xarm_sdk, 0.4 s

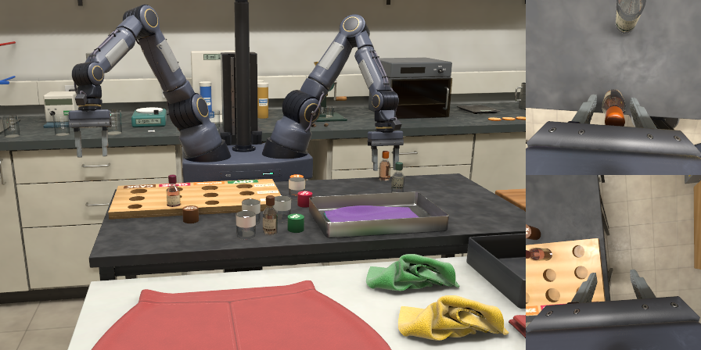R 404 -484 171, 25 0 -97, -1 -100 0, 59. L 258 453 47, 17 0 -99, -1 -100 0, 59. Base. Camera 2005 -222 550, -95 14 -28, 15 99 -1
right.set_servo_cartesian([404.1, -484.0, 171.5, -179.8, -14.2, -0.8])
right.set_gripper_position(458)
left.set_servo_cartesian([257.6, 452.8, 47.4, -180.0, -9.9, -0.8])
left.set_gripper_position(460)
base.move(0.0, 0.0, 0.0)

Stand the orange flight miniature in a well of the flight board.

right.set_servo_cartesian([404.0, -484.1, 171.5, -179.8, -14.2, -0.8])
left.set_servo_cartesian([258.0, 451.9, 47.4, -179.9, -10.0, -0.8])
left.set_gripper_position(429)
